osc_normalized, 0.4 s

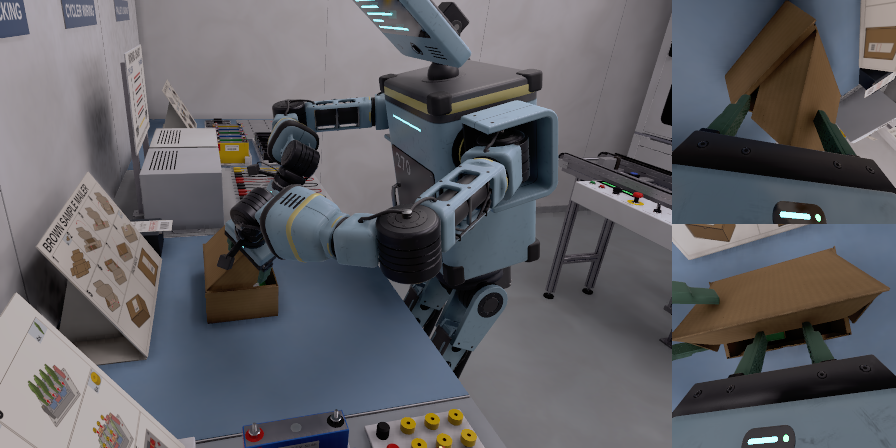R 471 -18 156, 46 1 -89, 2 -100 0, 50. L 510 99 141, 4 -58 -81, 58 -65 49, 89. Base. Camera 571 1033 647, -25 -88 -40, -97 24 5

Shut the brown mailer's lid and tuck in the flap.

[-0.064, -0.006, -0.134, 0.000, 0.000, 0.000, 0.08, -0.050, 0.026, -0.072, 0.175, -0.002, -0.210, -0.62, 0.000, 0.000, 0.000]
